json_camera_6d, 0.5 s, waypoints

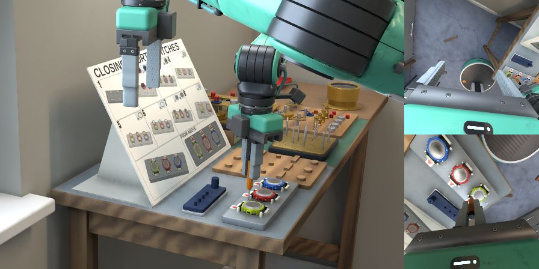R 94 69 1293, -5 95 31, 58 27 -76, 11. L -87 -68 981, -4 95 30, 19 -29 94, 110. Base. Camera 545, 4 -95 -30
{"right": {"position": [0.094, 0.069, 1.293], "rotation": [0.810, -0.144, 0.569, 0.585, 0.274, -0.764], "gripper": 0.011}, "left": {"position": [-0.087, -0.068, 0.981], "rotation": [-0.981, -0.094, 0.168, 0.188, -0.290, 0.938], "gripper": 0.110}, "base": [0.000, 0.000, 0.000]}

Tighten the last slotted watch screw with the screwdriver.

{"right": {"position": [0.094, 0.071, 1.294], "rotation": [0.845, -0.128, 0.519, 0.533, 0.276, -0.800], "gripper": 0.000}, "left": {"position": [-0.087, -0.068, 0.981], "rotation": [-0.981, -0.094, 0.168, 0.188, -0.289, 0.939], "gripper": 0.110}, "base": [0.000, 0.000, 0.000]}
